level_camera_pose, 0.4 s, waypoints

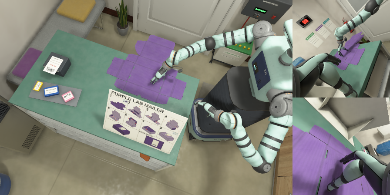R 167 1195 624, -10 99 9, -76 -2 -65, 69, tips 13 -1 106, 18 79 107, 3 83 106. L 404 1080 379, -18 97 18, 69 26 -67, 81, tips 13 10 103, 18 -89 104, 3 -90 105. Base. Camera 2101, 7 92 38, 100 -8 0
R542799406490599509424498435069t500500500i500500500m500500500 L601770345482597518569526433081t500500500i500500500m500500500 B500500500

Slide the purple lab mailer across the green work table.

R542803406489599509424498435062t500509500m500495500
